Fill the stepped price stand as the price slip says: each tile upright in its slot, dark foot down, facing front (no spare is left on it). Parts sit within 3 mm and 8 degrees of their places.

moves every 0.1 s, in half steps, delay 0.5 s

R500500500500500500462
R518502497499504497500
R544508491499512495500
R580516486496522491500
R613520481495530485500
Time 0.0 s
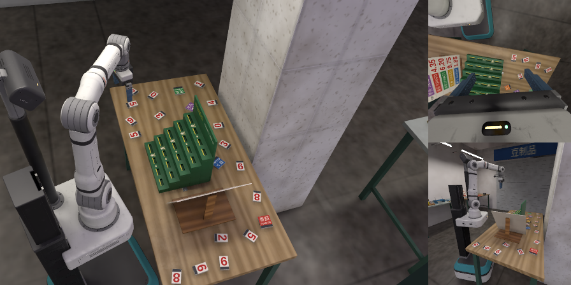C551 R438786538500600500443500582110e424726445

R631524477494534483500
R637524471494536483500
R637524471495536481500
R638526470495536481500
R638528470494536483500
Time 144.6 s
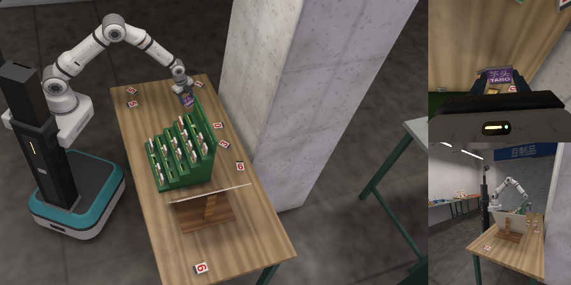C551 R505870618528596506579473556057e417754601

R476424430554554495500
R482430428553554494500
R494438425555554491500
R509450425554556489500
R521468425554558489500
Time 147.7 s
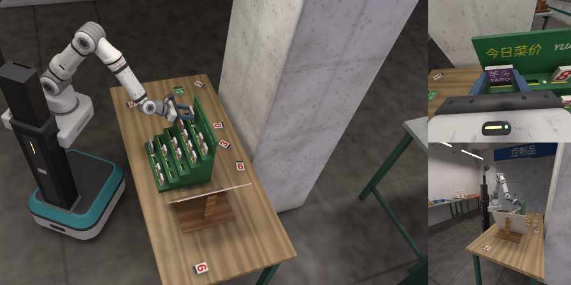C551 R511840565586541531535499406057e404745568

hold
hold
R501502502500500500510
R501502502500500500509
hold
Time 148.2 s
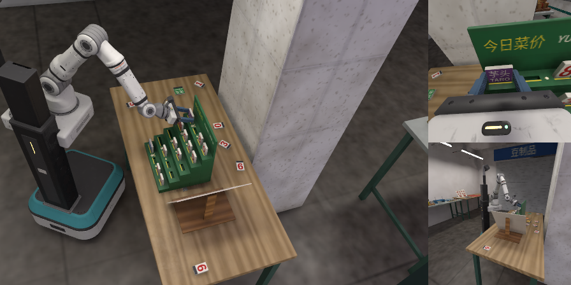C551 R511844565586541531535499406057e406747567

hold
R490494496
R474486489
R452480500494492502500
R434482524488480507500
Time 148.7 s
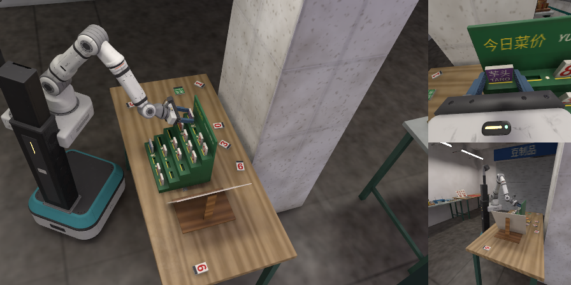C551 R511844565586540531535499406066e406747567

R430490556476466510500
R433502590467450513500
R450516611461438516500
R476528617460434514500
R504538617461436511500
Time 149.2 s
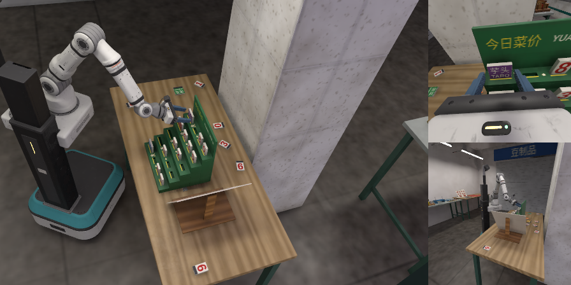C551 R504841565584542534539497408066e399742568

R526546619463438509500
R537550619464442508500
R541552617465446505500
R540552615464448502500
R537554614462448498500
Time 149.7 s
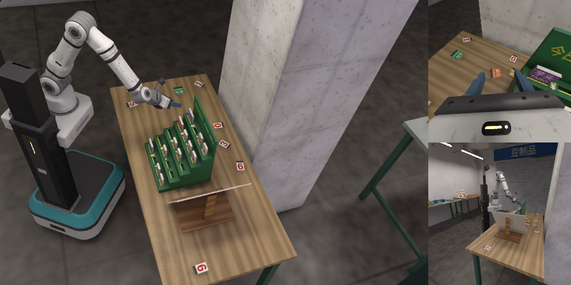C551 R491845591556565552579478442066e397739578

R537554612460448497500
R538554610457450496500
R537554608456450492500
R536554606456452487500
R536554606455452486500
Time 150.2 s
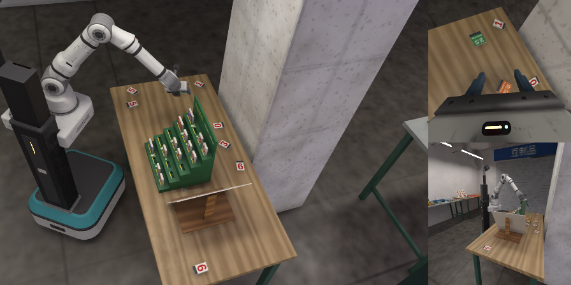C551 R501859623525585547596472499066e415751594

R536554606453454484500
R535556604452456483500
R535558602451456479500
R529552589457462479500
R521540569467470481500
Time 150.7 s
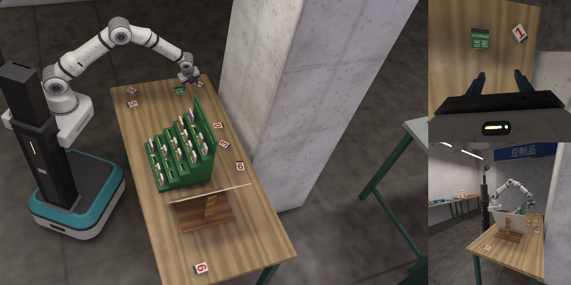C551 R511874653516597518582477553066e427771619

R512524540480480487500
R504510516491492495500
hold
hold
hold
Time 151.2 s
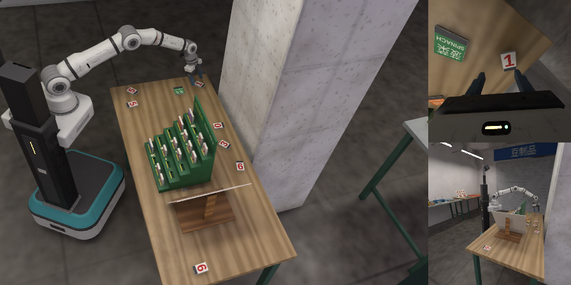C551 R520888680531594485551496586066e429798643

hold
hold
R501500497
hold
R499500498
hold
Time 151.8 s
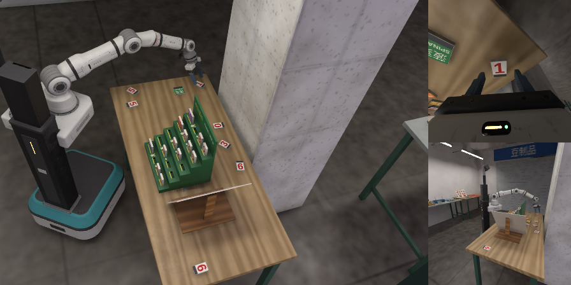C551 R520891683536591481546500589066e428802645

hold
R502516499500502500500
R504532499
R504534499498502501500
R502520499
R498510501
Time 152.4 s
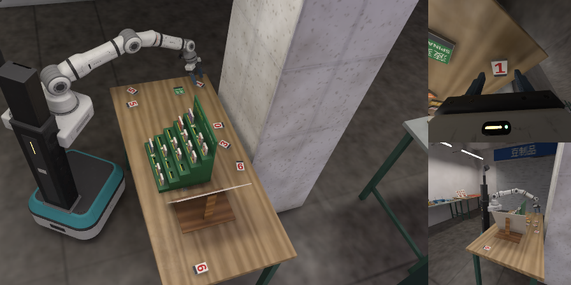C551 R520891683536592481546500589066e428801645

hold
hold
hold
R500498500500500500460
R500500500500500500460
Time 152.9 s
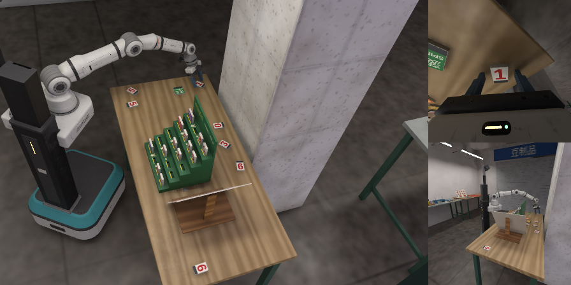C551 R521897683535591480548501588066e429807645

R500500500500500500460
R500500500500500500460
R500498500500500500460
R500500500500500500461
hold
hold
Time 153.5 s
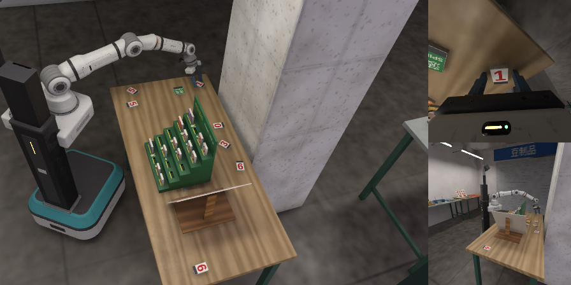C551 R521897683535591480548501588048e429807645

R499488498
R499470498
R497456486506504504500
R488456466513510510500
R478458435524520516500
R465462408532530521500
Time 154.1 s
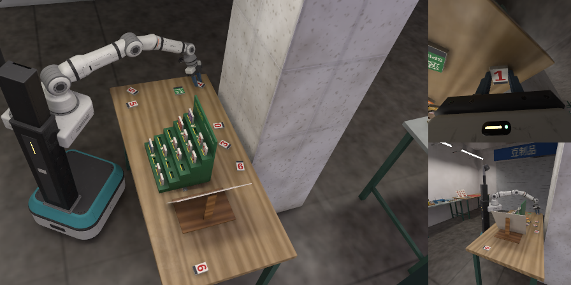C551 R521897683535591480548501588037e429807645

R455462393538534524500
R448462387539536523500
R444462389538538519500
R444462389535538516500
R444460389534538514500
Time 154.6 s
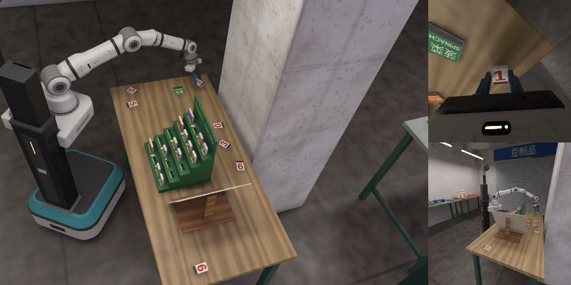C551 R518886673526596489557494582037e429787634

R446460388533538513500
R448460387532536509500
R450460386528536506500
R450462386527538504500
R450462386527538504500
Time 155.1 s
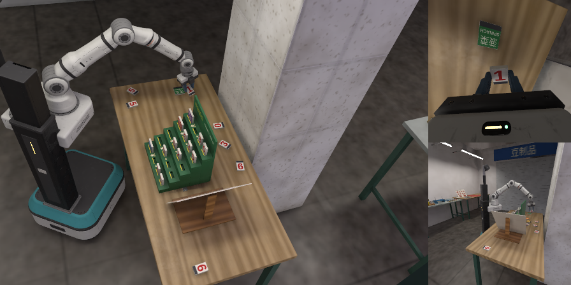C551 R504876643510598517583482553037e423762609

R452464386529538501500
R452466386528538500500
R451468384527540498500
R451470384527542498500
R455474382528542495500
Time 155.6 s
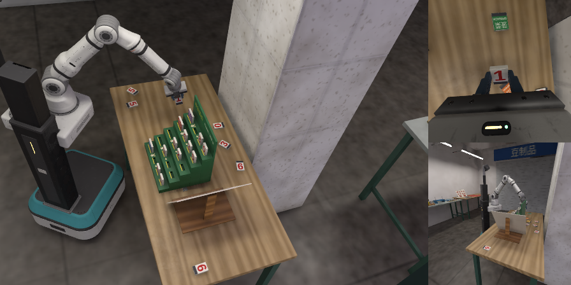C551 R490865612515590541596477515037e411748587

R459480381529544491500
R464492379528548489500
R469506375528550489500
R478524375529550491500
R486542380529550491500
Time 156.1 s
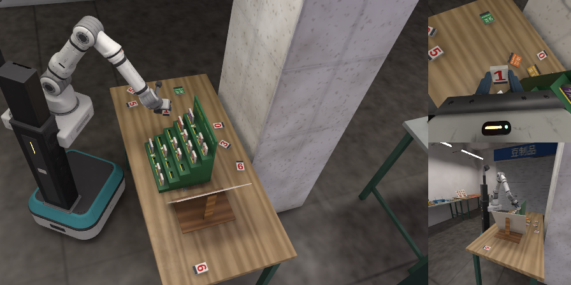C551 R478857584532578553594477476037e400741572

R496564394530550490500
R505586412530550490500
R511590437525542492500
R513578467517530495500
R510552487512518497500
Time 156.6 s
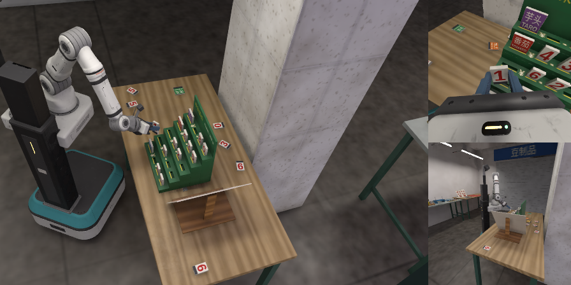C551 R469856550563559551571482432037e392744553

hold
R503504501
hold
hold
hold
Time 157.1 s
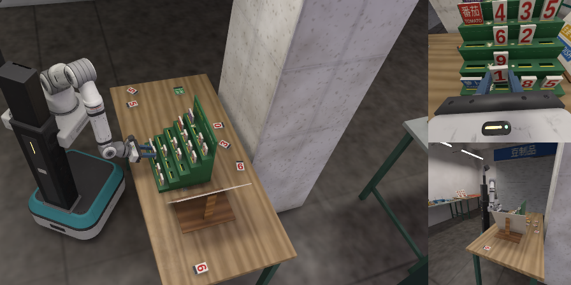C551 R470878529585542533537499407037e402765530

R499500503
hold
R501500502
hold
hold
hold
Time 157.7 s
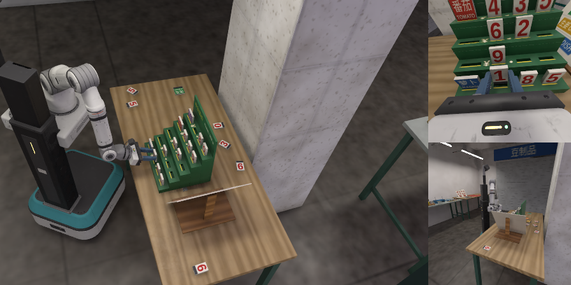C551 R471879529585541532535500406037e402766530

R501506502
R501514502499502498500
R500516500
R500514500
R500512500
R500514500
R500518500
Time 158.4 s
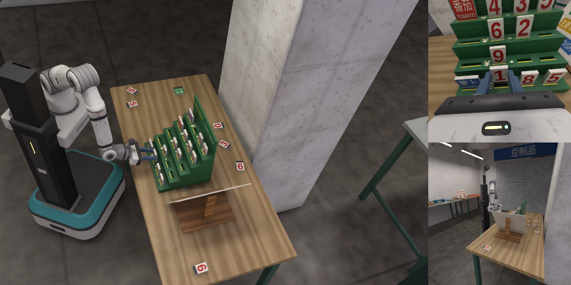C551 R471881529585541532535500406037e403767530

R503518501
R501508502
hold
hold
R500500500500500500515
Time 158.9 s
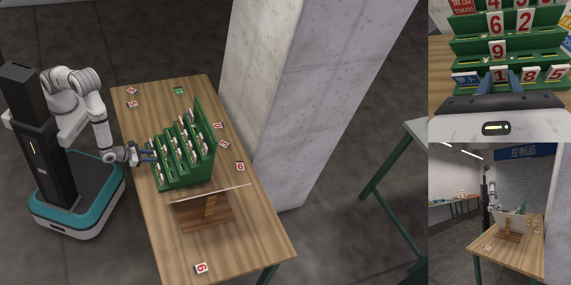C551 R471884529586540531534499406037e405770528

hold
hold
hold
hold
hold
R492496497
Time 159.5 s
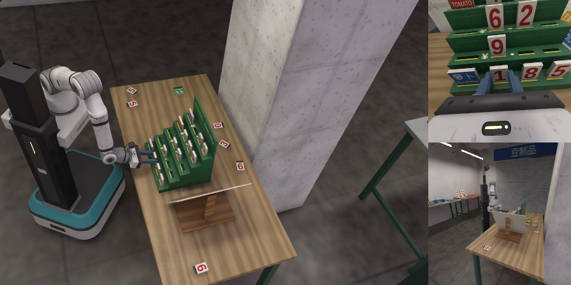C551 R471886529586540531534499406040e405771527

R475488493
R456482498497492499500
R444482516493478499500
R437486542488460498500
R432492573486442497500
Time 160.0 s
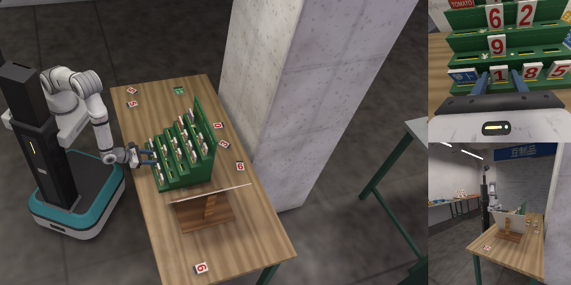C551 R471886529586540531534499406052e405771527

R433496591483428494500
R439498600482424492500
R446500601483422494500
R455502602483420494500
R463502601484420493500
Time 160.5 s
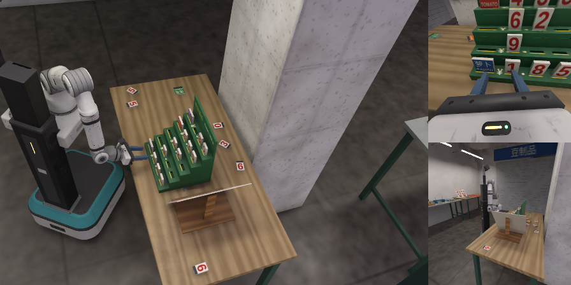C551 R455882537575542550559492419052e397766525

R471502600485420495500
R475502598485420495500
R477502598485420495500
R479502593484420493500
R480504590484420493500
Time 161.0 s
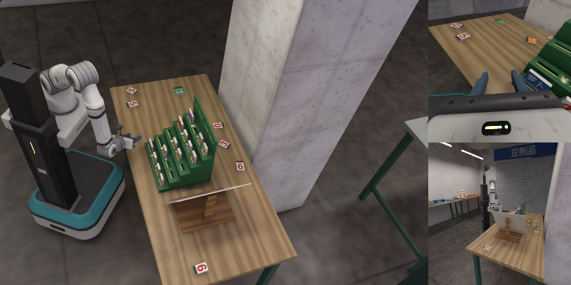C551 R441882564529550582595477480052e404763535

R481504587484422493500
R482504583484424493500
R483506580484424493500
R486508577484422493500
R489510575485422495500
